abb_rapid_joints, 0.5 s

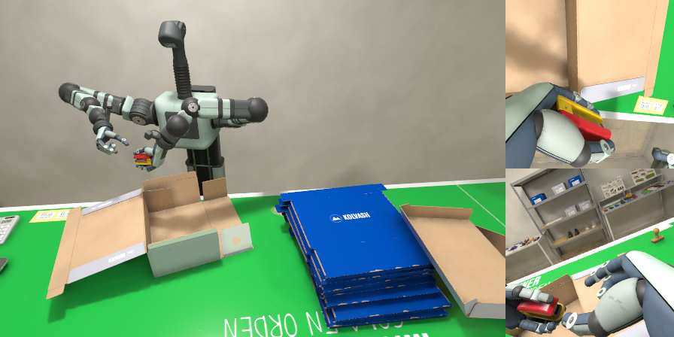R joints 149 67 49 137 22 13 22, 457 -97 298, 18 93 -33, 98 -21 -6, 26, tips 12 13 105, 12 66 105, 5 37 62, -9 34 56. L joints 118 34 85 99 51 -34 75, 478 -25 266, -9 -98 -20, -20 -18 96, 28, tips 13 -18 104, 18 -59 105, 3 -60 105, -10 -55 102. Torso joints 764. Base. Camera 1278 506 766, -84 -14 -53, -16 99 -1
T_ROB_R: MoveAbsJ [149.2,67.2,49.1,137.5,21.8,12.9,22.4], vmax, fine, tool0;
T_ROB_R: g_MoveTo 26.0;
T_ROB_R: Set_thumb [12.4,12.7,104.7];
T_ROB_R: Set_index [12.4,65.9,105.4];
T_ROB_R: Set_middle [5.0,36.8,62.3];
T_ROB_R: Set_ring [-8.6,34.1,55.7];
T_ROB_L: MoveAbsJ [118.2,34.4,85.3,98.8,50.6,-34.2,74.7], vmax, fine, tool0;
T_ROB_L: g_MoveTo 28.4;
T_ROB_L: Set_thumb [12.8,-18.3,104.3];
T_ROB_L: Set_index [17.7,-58.9,105.2];
T_ROB_L: Set_middle [3.3,-59.7,104.9];
T_ROB_L: Set_ring [-10.4,-54.7,102.1];
Set_torso [764.3];
Set_base [0.0,0.0,0.0];

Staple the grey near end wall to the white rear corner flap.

T_ROB_R: MoveAbsJ [149.1,67.2,49.0,137.3,21.7,12.8,22.2], vmax, fine, tool0;
T_ROB_R: g_MoveTo 26.4;
T_ROB_R: Set_thumb [12.5,12.6,104.7];
T_ROB_R: Set_index [12.8,66.0,105.5];
T_ROB_R: Set_middle [5.0,36.5,62.2];
T_ROB_R: Set_ring [-8.6,34.1,55.8];
T_ROB_L: MoveAbsJ [118.1,34.3,85.2,98.4,50.6,-34.3,74.5], vmax, fine, tool0;
T_ROB_L: g_MoveTo 13.5;
T_ROB_L: Set_thumb [13.2,-27.7,102.4];
T_ROB_L: Set_index [17.4,-53.6,104.2];
T_ROB_L: Set_middle [3.3,-56.7,104.0];
T_ROB_L: Set_ring [-10.5,-55.1,102.1];
Set_base [-19.3,75.7,-4.9];
